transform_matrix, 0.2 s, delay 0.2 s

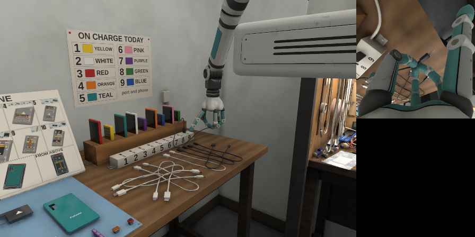R 566 -337 54, 0 0 -100, -100 7 0, 1, tips 0 -8 133, 106 -34 136, 5 7 133, -6 7 133, -105 -34 135. Base. Camera -32 560 354, 65 -72 -23, -74 -67 -1
matrix: -0.068 -0.998 0.004 0.566 -0.998 0.068 -0.003 -0.337 0.003 -0.004 -1.000 0.054; gripper: 0.001; thumb: 0.000 -0.008 0.133; index: 0.106 -0.034 0.136; middle: 0.005 0.007 0.133; ring: -0.006 0.007 0.133; little: -0.105 -0.034 0.135
base: 0.000 0.000 0.000

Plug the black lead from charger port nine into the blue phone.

matrix: -0.068 -0.998 0.001 0.566 -0.998 0.068 -0.001 -0.337 0.001 -0.001 -1.000 0.069; gripper: 0.000; thumb: 0.000 -0.003 0.130; index: 0.105 -0.034 0.136; middle: 0.002 0.003 0.130; ring: -0.002 0.003 0.129; little: -0.104 -0.034 0.136
